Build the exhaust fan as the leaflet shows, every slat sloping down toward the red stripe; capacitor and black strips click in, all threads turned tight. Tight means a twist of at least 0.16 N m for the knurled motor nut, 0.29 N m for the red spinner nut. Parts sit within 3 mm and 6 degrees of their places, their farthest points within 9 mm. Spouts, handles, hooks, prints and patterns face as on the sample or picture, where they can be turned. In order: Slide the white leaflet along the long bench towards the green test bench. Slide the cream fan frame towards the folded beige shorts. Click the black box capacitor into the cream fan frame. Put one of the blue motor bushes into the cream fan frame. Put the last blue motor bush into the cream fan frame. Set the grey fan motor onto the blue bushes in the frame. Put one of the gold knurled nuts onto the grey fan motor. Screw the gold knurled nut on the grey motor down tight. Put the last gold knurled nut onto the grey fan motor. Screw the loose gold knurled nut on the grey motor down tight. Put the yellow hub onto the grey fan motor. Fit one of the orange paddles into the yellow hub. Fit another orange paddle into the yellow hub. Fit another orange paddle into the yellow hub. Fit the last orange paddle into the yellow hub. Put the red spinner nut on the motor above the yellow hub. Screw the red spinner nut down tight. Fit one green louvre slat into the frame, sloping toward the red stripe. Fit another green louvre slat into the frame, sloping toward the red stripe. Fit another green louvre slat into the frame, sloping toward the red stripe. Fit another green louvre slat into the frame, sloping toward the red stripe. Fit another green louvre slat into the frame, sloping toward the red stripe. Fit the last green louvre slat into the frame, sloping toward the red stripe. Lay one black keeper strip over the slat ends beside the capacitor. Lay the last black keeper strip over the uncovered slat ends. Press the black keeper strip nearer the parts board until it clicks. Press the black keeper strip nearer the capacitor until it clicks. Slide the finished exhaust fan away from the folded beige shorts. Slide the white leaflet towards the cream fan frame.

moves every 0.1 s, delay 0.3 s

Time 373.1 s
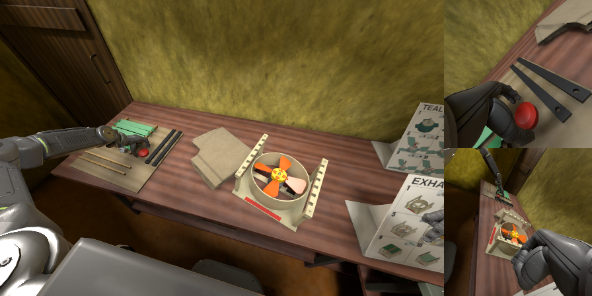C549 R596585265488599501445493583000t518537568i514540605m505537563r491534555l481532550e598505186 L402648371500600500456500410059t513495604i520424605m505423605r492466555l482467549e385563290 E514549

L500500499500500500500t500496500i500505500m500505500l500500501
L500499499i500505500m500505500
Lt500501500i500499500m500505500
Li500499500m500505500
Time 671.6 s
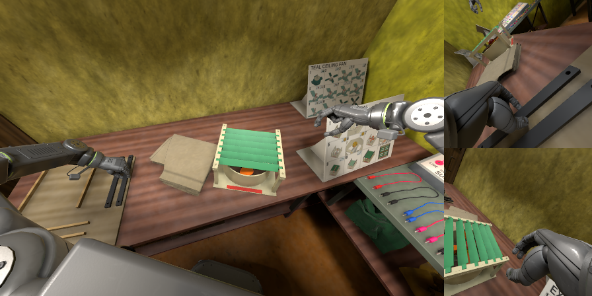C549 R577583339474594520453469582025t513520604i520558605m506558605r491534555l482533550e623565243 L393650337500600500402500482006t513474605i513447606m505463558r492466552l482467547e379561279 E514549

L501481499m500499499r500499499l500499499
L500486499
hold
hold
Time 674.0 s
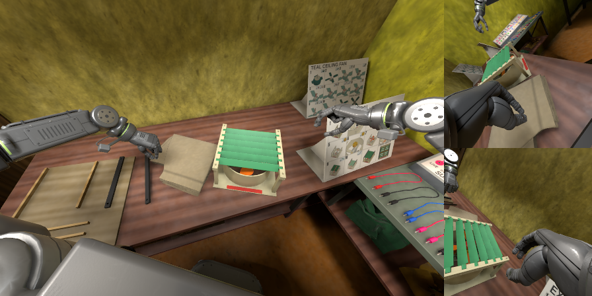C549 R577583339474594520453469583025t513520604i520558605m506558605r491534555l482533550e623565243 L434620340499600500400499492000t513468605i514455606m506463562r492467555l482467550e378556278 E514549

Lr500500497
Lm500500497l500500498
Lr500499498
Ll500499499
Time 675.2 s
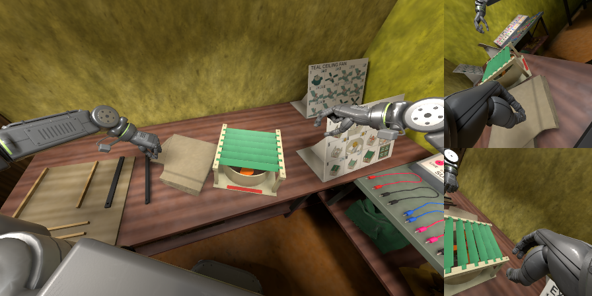C549 R577583339474594520453469583025t513520604i520558605m506558605r491534555l482533550e623565243 L435620340499600500400499492000t512466604i515457605m506463558r492466551l482466546e378556278 E514549

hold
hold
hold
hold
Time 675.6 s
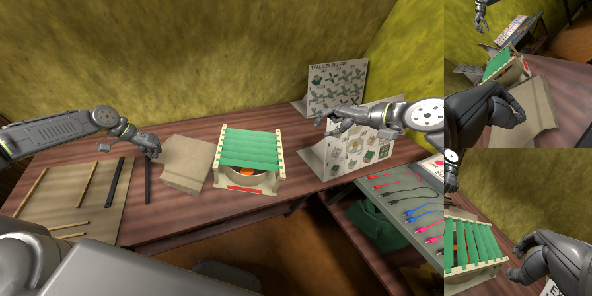C549 R577583339474594520453469583025t513520604i520558605m506558605r491534555l482533550e623565243 L435620340499600500400499492000t512466604i514457605m506463558r492466551l482466546e378556278 E514549

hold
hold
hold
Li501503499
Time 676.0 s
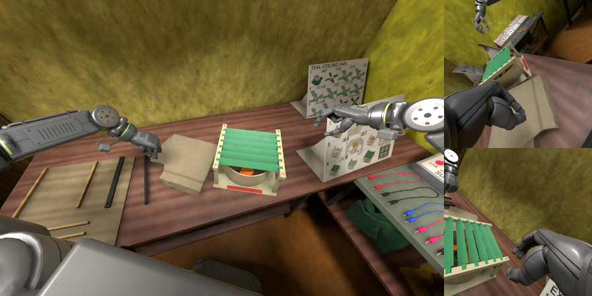C549 R577583339474594520453469583025t513520604i520558605m506558605r491534555l482533550e623565243 L435620340499600500400499492000t512466604i515458605m506463558r492466551l482466546e378556278 E514549

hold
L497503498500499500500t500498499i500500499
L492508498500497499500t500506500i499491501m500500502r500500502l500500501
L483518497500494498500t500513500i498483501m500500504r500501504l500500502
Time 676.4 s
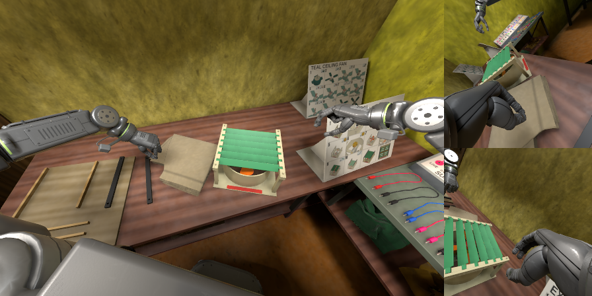C549 R577583339474594520453469583025t513520604i520558605m506558605r491534555l482533550e623565243 L435620340499600500400499492000t512467604i515458605m506463558r492466551l482466546e378556278 E514549

L473529496501490497500t500514500i498479501m500500504l500500502
L465539495501487496500t500510500i499488499
L460545494502485495500t500504500i499495499l500501502
L461544494502486495500
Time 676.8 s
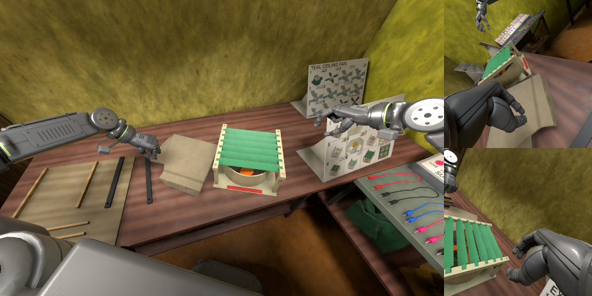C549 R577583339474594520453469582025t513520604i520558605m506558605r491534555l482533550e623565243 L433622340500600500401500489002t512472604i514452607m506463560r492466553l482466547e378557277 E514549

L467540495502488496500
L476533496501491498500
L486525498i500501500
L494517498t500499501
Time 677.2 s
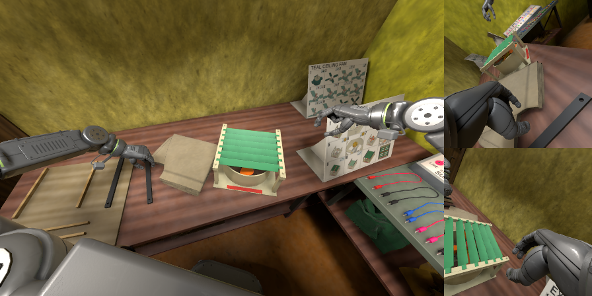C549 R577583339474594520453469582025t513520604i520558605m506558605r491534555l482533550e624565243 L422636339506600501404506474017t512482604i513440606m506463562r492467555l482467550e376558273 E514549

hold
L500503499t500499500
hold
L500499499
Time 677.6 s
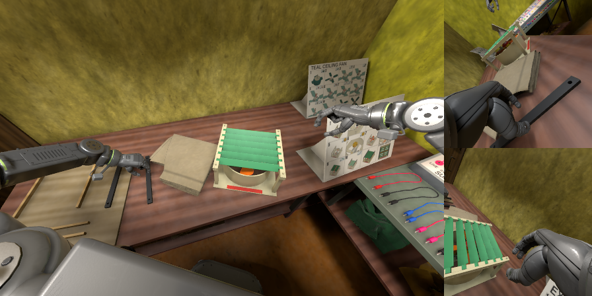C549 R577583339474594520453469583025t513520604i520558605m506558605r491534555l482533550e624565243 L415645338508600502406508467017t512482604i513440606m506463562r492467555l482467550e377560274 E514549

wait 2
L502506500t500499500i500501500
L504513501
L505517501
L503517500
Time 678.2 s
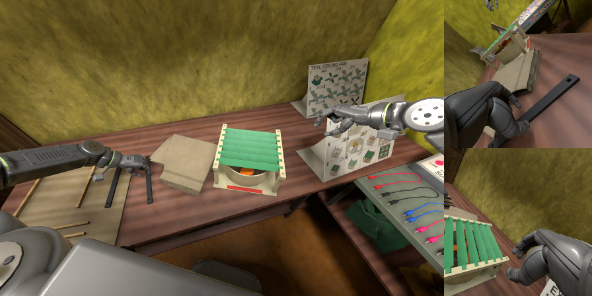C549 R577583339474594520453469583025t513520604i520558605m506558605r491534555l482533550e624565243 L415646338508600503406508467016t512481604i513441606m506463562r492467555l482467550e377560274 E514549

L501512499501499500500
L501506499
hold
L500499499500500500500
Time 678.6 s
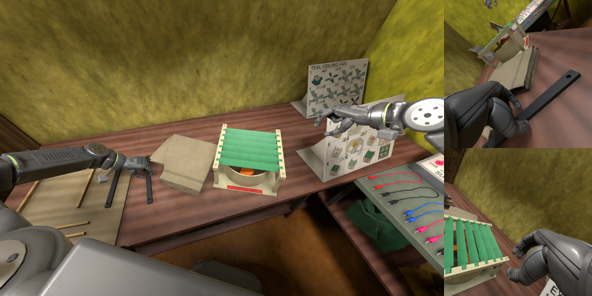C549 R577583339474594520453469583025t513520604i520558605m506558605r491534555l482533550e624565243 L416650339508600502406508467015t512480604i513441606m506463562r492467555l482467550e378561277 E514549

hold
hold
hold
L500500499
L501501499
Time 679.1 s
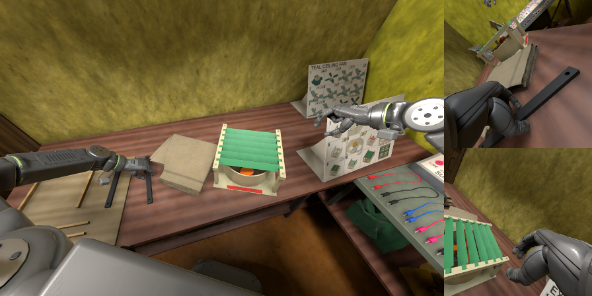C549 R577583339474594520453469583025t513520604i520558605m506558605r491534555l482533550e624565243 L416652338508600503406508466015t512480604i513441606m506463562r492467555l482467550e379562278 E514549

L501502499
L501503500
L500499499
hold
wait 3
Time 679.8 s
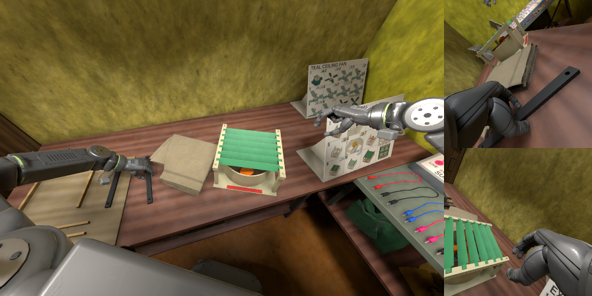C549 R577583339474594521453469582025t513520604i520558605m506558605r491534555l482533550e623565243 L416653339508600503406508466015t512480604i513441606m506463562r492467555l482467550e379562278 E514549

hold
L500500499t500496500i500506500
hold
Lt500496500i500507499
Lt500496500i500507500
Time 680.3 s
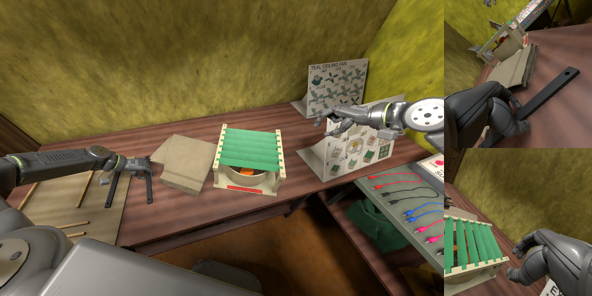C549 R577583339474594520453469582025t513520604i520558605m506558605r491534555l482533550e624565243 L416652338508600503406508466014t512480604i513442606m506463562r492467555l482467550e379562278 E514549

L501500500t500500499i500502500
Lt501495499i501506498m500500499l500500499
Lt501492498i502508497m500500497r500500498l501500498
L500500499i501506497
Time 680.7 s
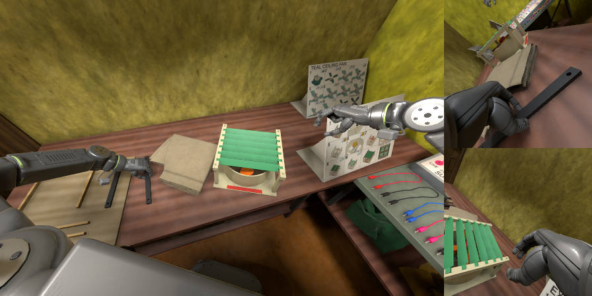C549 R577583339474594520453469582025t513520604i520558605m506558605r491534555l482533550e624565243 L416653339508600503406508466009t513477605i513448606m506463562r492467555l482467550e379562278 E514549

Li501506498m500500497r500500497l501500498
Lm500500497l500500498
Lr500500498l500500498
Li501507498m500500497r500500498l500500498
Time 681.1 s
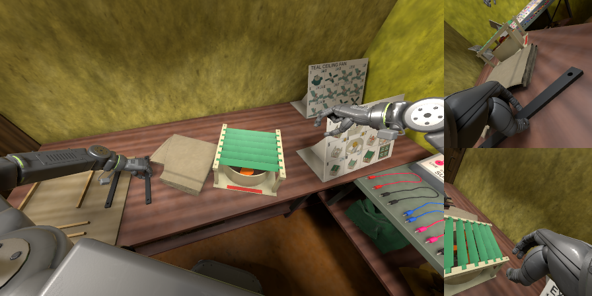C549 R577583339474594520453469582025t513520604i520558605m506558605r491534555l482533550e624565243 L416653339508600503406508466008t513477604i513449605m506463559r492467553l483467548e379562278 E514549

Lt500496499i500504499m500500499r500500499l500500499
Lt501500500i499500500m500500501r500500501l500500501
L500499499t500501500i500499500
Lt500502500i500498500
L500496499t500503500i500498500m500500501
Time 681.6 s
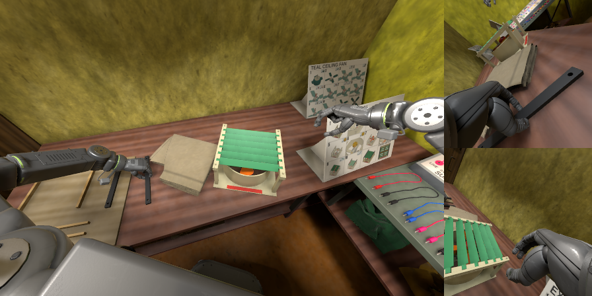C549 R577583339474594520453469582025t513520604i520558605m506558605r491534555l482533550e623565243 L416653339508600503406508466008t513477604i513449605m506463556r492467551l482467546e379562278 E514549

L500492499500500502500t500504500i500498500
L500486500499500503500t500509500i500490500m500500502r500500501l500500501
L500482500499501505500t500511500i500486500r500500502
L501482500498501505500t500507500m500500502r499500503l500500501
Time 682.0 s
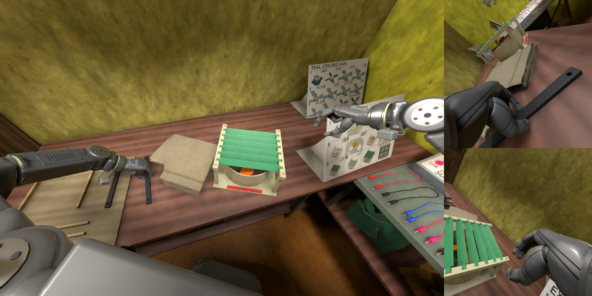C549 R577583339474594520453469583025t513520604i520558605m506558605r491534555l482533550e623565243 L416652338508600503406508466011t513479604i513446605m506463558r492467552l482467547e379562278 E514549

L500484500498501505500m500500503r499500502l500500501
L500488500t500501500l500500501
Ll500500501
L500497499500500501500l500500501
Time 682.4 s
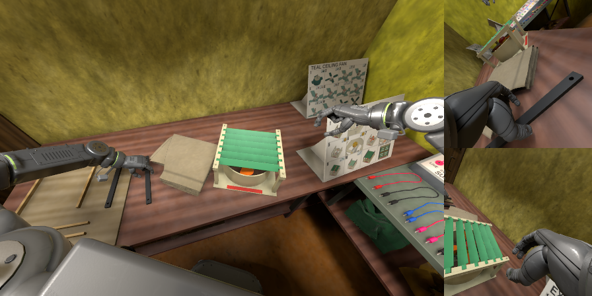C549 R577583339474594520453469582025t513520604i520558605m506558605r491534555l482533550e624565243 L416648339504600502406504467027t513489604i513434606m506463560r492467554l482467548e378560276 E514549

hold
L500499499
hold
Ll501500501
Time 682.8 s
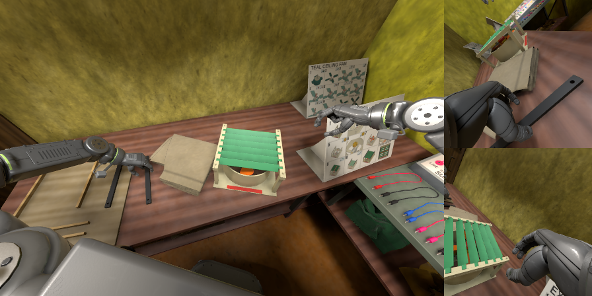C549 R577583339474594520453469583025t513520604i520558605m506558605r491534555l482533550e624565243 L416645339501600500406501467029t512490604i513432605m506463562r491467555l482467549e377560275 E514549

Lt500502500i499497500
Lt500508501i499490501
Lt500515500i500484499
Lt500517499i500484498
Lt501513498i501489498
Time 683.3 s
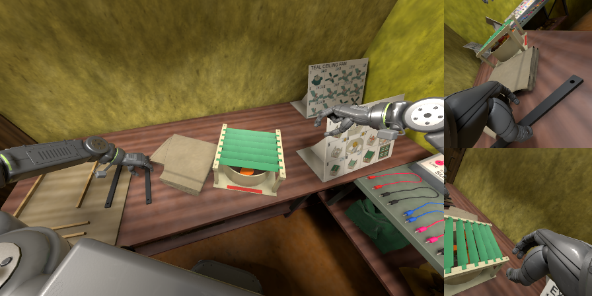C549 R577583339474594520453469582025t513520604i520558605m506558605r491534555l482533550e624565243 L416645339500600500406500467032t512491604i512430606m506463562r491467555l482467550e377560275 E514549

Lt500507499
hold
hold
L501501499t500496501i500503501
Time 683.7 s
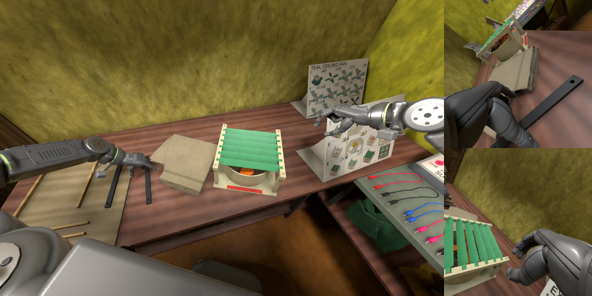C549 R577583339474594520453469583025t513520604i520558605m506558605r491534555l482533550e624565243 L416645339500600500406500467059t513509604i513411604m506463562r491467555l482467550e377560275 E514549

L501502499t500491501i499508500
L500503499t500489497i499512494
L500504499t500490494i500512489
L500504499t500493494i501510487
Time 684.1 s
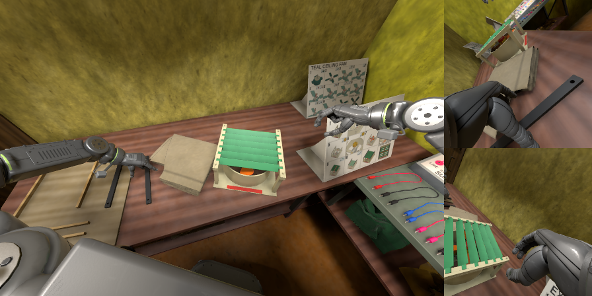C549 R577583339474594520453469583025t513520604i520558605m506558605r491534555l482533550e624565243 L416645339500600500406500467059t512510603i513413604m506463562r491467555l482467550e377560275 E514549

L501504499i501510492
L501504499t503504492i501510497
L501504498i500503499
L500504499t499500489i500504500
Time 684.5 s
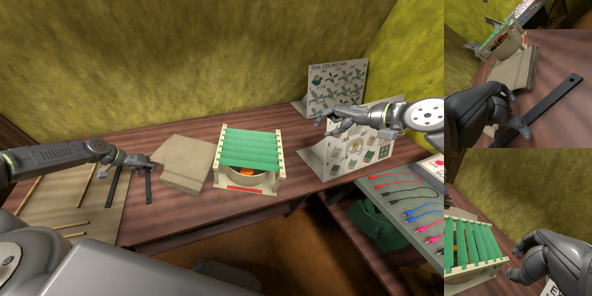C549 R577583339474594520453469583025t513520604i520558605m506558605r491534555l482533550e624565243 L416647339500600500406500467031t509490603i513431593m506462562r491467555l482467550e377560275 E514549

L500504499t500493493
L500503499t501490496
L500503499t500495499i500501500
L500503499t500498499i501504499m500500499r500499499l500500499
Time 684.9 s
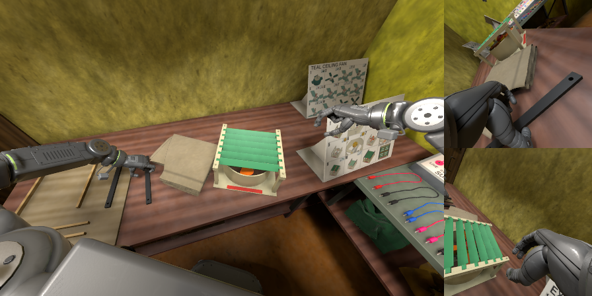C549 R577583339474594520453469583025t513520604i520558605m506558605r491534555l482533550e624565243 L416648339500600500406500467029t513492593i514438591m506463562r491467555l482467550e378560276 E514549

L500504499t500498499i501500500m499500500r500499500l500500501
L500504499t501497499i500499500l500500501
L500504499t500499500i499500500l501500500
L500504499t500499500i499499500l500500499
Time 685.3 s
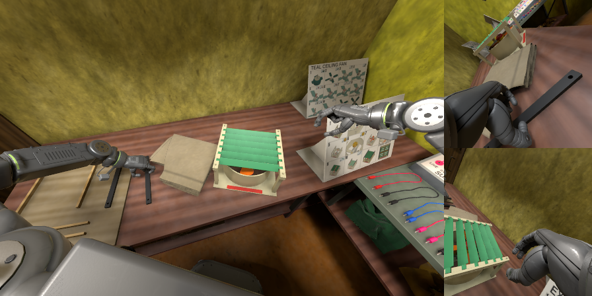C549 R577583339474594520453469583025t513520604i520558605m506558605r491534555l482533550e624565243 L416649339500600500406500467020t513485591i514441591m506463562r491466555l482467550e378561277 E514549

L501504499
L501504499t500499500
L500503499
L500502499
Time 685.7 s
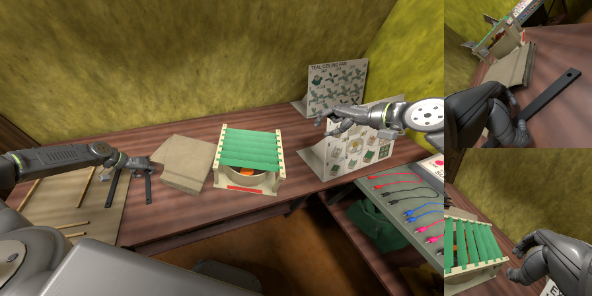C549 R577583339474594520453469583025t513520604i520558605m506558605r491534555l482533550e624565243 L416651339500600500406500467018t514483590i514440591m505463562r491466555l482467550e378561277 E514549

hold
L500500499
hold
hold
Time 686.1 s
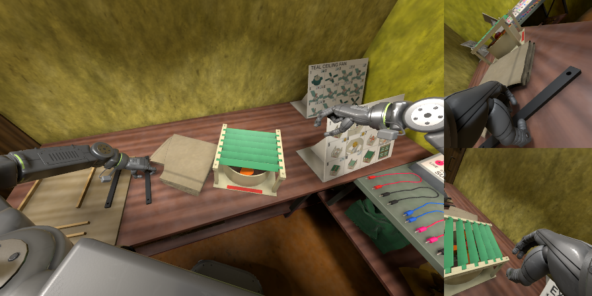C549 R577583339474594520453469583025t513520604i520558605m506558605r491534555l482533550e624565243 L416652339500600500406500467018t514482590i514439591m505463562r491466555l482467550e379562278 E514549

hold
L499503499
L499506499
L499509499
L499508499
L500506499
L500503499
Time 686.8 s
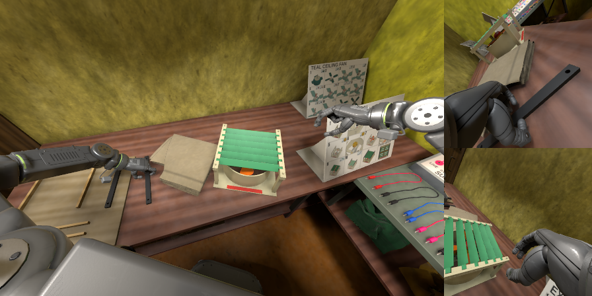C549 R577583339474594520453469582025t513520604i520558605m506558605r491534555l482533550e624565243 L416654339500600500406500467018t514482590i514439591m505463562r491466555l482467550e379562279 E514549

hold
hold
hold
hold
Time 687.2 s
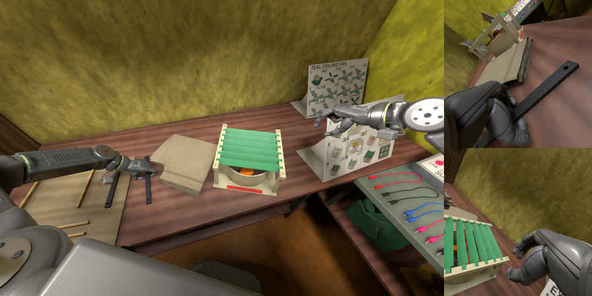C549 R577583339474594520453469583025t513520604i520558605m506558605r491534555l482533550e624565243 L415656339500600500406500467018t514482590i514439591m505463562r491466555l482467550e380563280 E514549

L500501499
L500502499
L500503499
L500503499i500500501
L500503499
L500503499
L500499499
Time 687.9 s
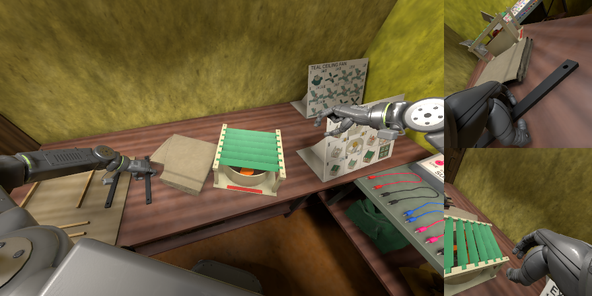C549 R577583339474594520453469583025t513520604i520558605m506558605r491534555l482533550e624565243 L415656339500600500406501467018t514482590i514439591m505463562r491466555l482467550e380563280 E514549

hold
hold
hold
L500500499
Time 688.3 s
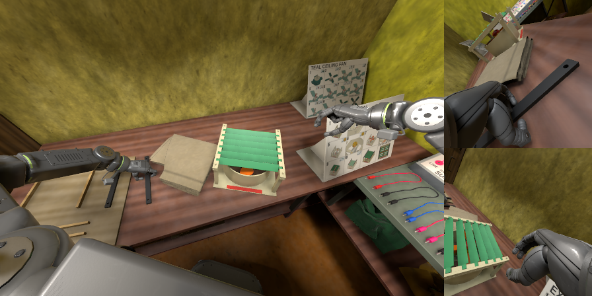C549 R577583339474594520453469582025t513520604i520558605m506558605r491534555l482533550e623565243 L415657339501600500406501467017t514482590i514440591m505463562r491466555l482467550e380563281 E514549

hold
Lt500498500i500502500
Lt501495500i501505500
Li501505500
Li501505500
Lt500498500i500505500
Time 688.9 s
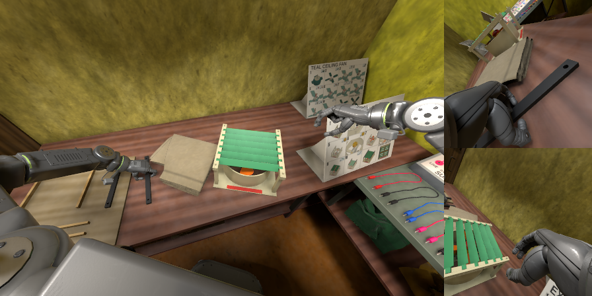C549 R577583339474594520453469582025t513520604i520558605m506558605r491534555l482533550e623565243 L415656339500600500406501467017t514481590i514440592m505463562r491466555l482467550e380563280 E514549

Li500505500
Lt500498500i500505500
Lt500499499i500502499
Lt501496498i501505498m501500498r500500498l501500498
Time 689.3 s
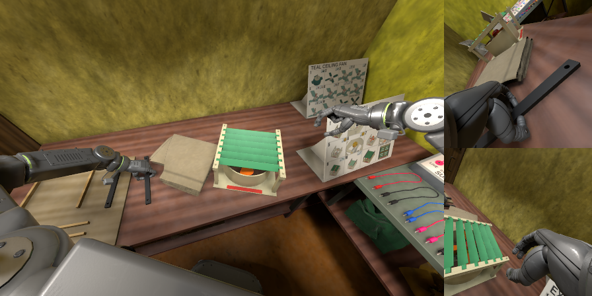C549 R577583339474594520453469583025t513520604i520558605m506558605r491534555l482533550e623565243 L415657339500600500406500467009t514477590i515446592m505463562r491466555l482467550e380563280 E514549

Lm501500497
Lr500500498l501500498
Lt500496499m500500497r500500498l500500498
Lr500500498
Li501505498m500500497r500500498l500500498
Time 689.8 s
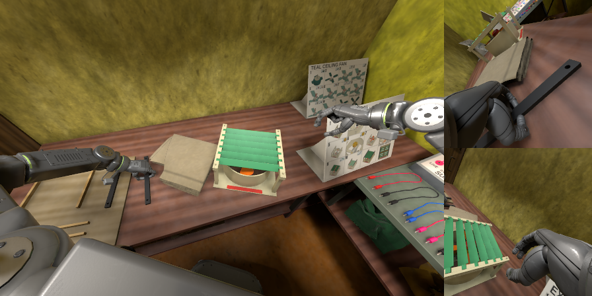C549 R577583339474594520453469583025t513520604i520558605m506558605r491534555l482533550e624565243 L415657339500600500406500467007t515476590i515448591m506463560r491466553l482467548e380563280 E514549

hold
Lm500500498r500500498l501499498
hold
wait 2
Lm500499499r500499499l500499499
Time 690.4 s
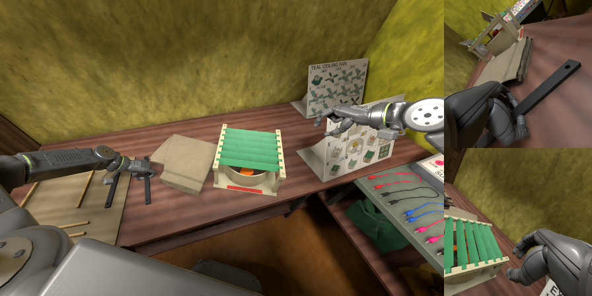C549 R577583339474594520453469583025t513520604i520558605m506558605r491534555l482533550e623565243 L415657339500600500406500467007t515476590i515448592m506463556r492466551l482467545e380563280 E514549

L500500499
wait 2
L500497499
L500493499
L500487499
L500482499
L500481499
L500483499
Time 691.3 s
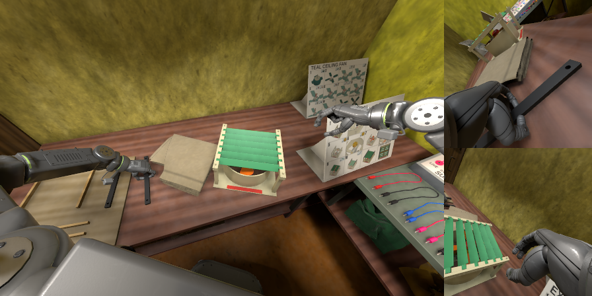C549 R577583339474594520453469583025t513520604i520558605m506558605r491534555l482533550e623565243 L415656339500600500406500467008t515476590i515448592m506462554r492465549l482465543e380563280 E514549

hold
L500494500
hold
hold
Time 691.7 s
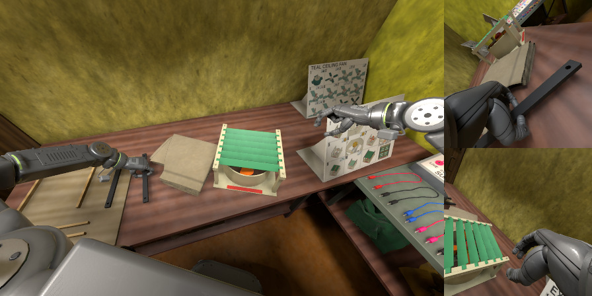C549 R577583339474594520453469582025t513520604i520558605m506558605r491534555l482533550e624565243 L415651339500600500406500467008t515476590i515448592m506462554r492465549l482465543e378561277 E514549

hold
L501491499500501500500
L501480499
L501463499500503500500
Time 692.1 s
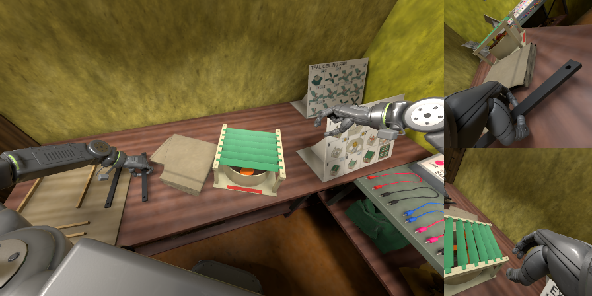C549 R577583339474594520453469583025t513520604i520558605m506558605r491534555l482533550e624565243 L415649339500600500406500467008t515476590i515448592m506462554r492465549l482465543e378561277 E514549

L502449499500504500500
L509439499500506500500
L520435500500506500500
L537443502499507500500
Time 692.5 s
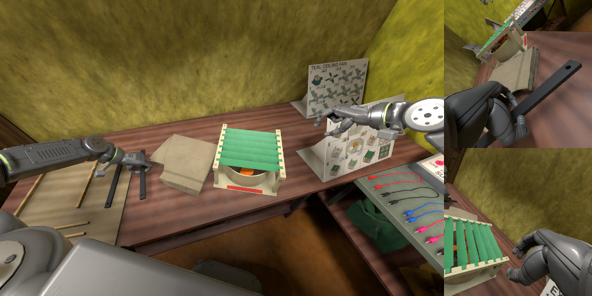C549 R577583339474594520453469583025t513520604i520558605m506558605r491534555l482533550e624565243 L415642339500600500405500469008t515476590i515448592m506462554r492465549l482465543e377560274 E514549

L553455503499507500500
L566470505499507500500
L573480505500507500500
L576487505500507499500e519500543
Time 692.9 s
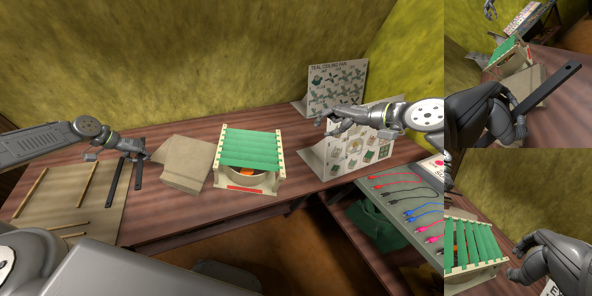C549 R577583339474594520453469582025t513520604i520558605m506558605r491534555l482533550e624565243 L421625339500600500403500475008t515476590i515448592m506462554r492465549l482465543e375557270 E514549

L577490504500506499500e523498546
L577491504500506499500
L577491504500506500500
L576492505501506500500
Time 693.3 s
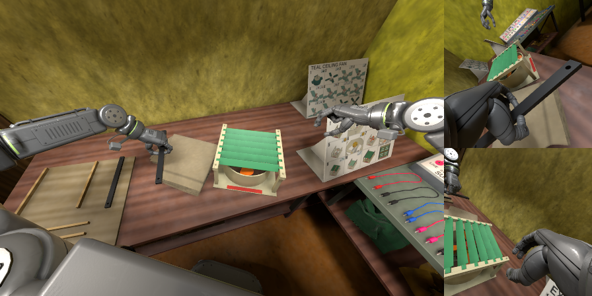C549 R577583339474594520453469583025t513520604i520558605m506558605r491534555l482533550e623565243 L443617341500600500402500483008t515476590i515448592m506462554r492465549l482465543e379557280 E514549

L576492505501506499500
L577492505501506499500e549495548
L577492505500506499500
L577492505500506499500
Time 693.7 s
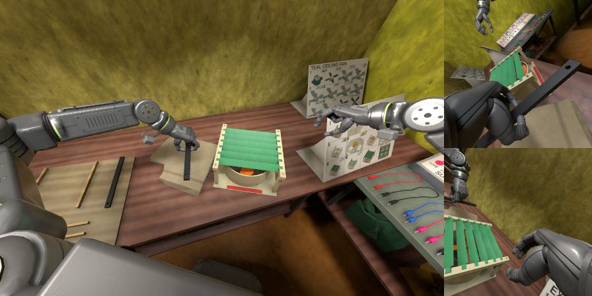C549 R577583339474594520453469583025t513520604i520558605m506558605r491534555l482533550e623565243 L468614343499600499401499489008t515476590i515448592m506462554r492465549l482465543e389556296 E514549

L577492505500506499500
L577492505500506499500e565499534
L577492505501506499500e568496528
L576492505501505499500
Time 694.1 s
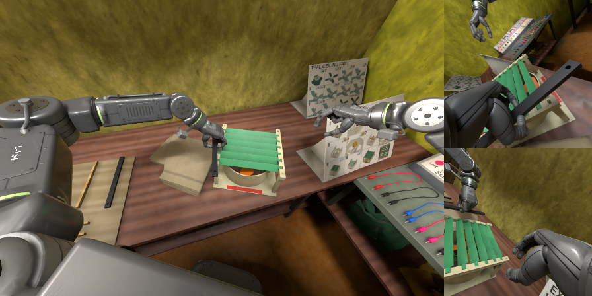C549 R577583339474594520453469583025t513520604i520558605m506558605r491534555l482533550e623565243 L495612345500600499400500497008t515476590i515448592m506462554r492465549l482465543e406555310 E514549

L576491505501505500500
L576492505501506499500
L576493505500506499500
L575496505500506499500e580508498
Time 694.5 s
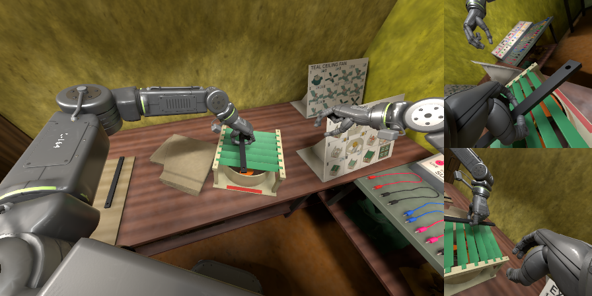C549 R577583339474594520453469583025t513520604i520558605m506558605r491534555l482533550e623565242 L520609347500600499400500504008t515476590i515448592m506462554r492465549l482465543e427554320 E514549

L570501504501506499500
L553512503501505499500
L534523501501504499500
L515527501
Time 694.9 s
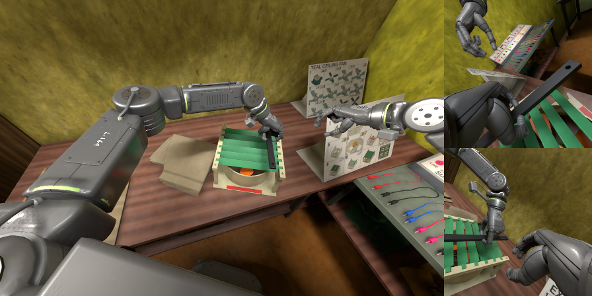C549 R577583339474594520453469583025t513520604i520558605m506558605r491534555l482533550e623565242 L545608349499600498401499511008t515476590i515448592m506462554r492465549l482465543e452556323 E514549

L504524501
L499515500
hold
L499502499
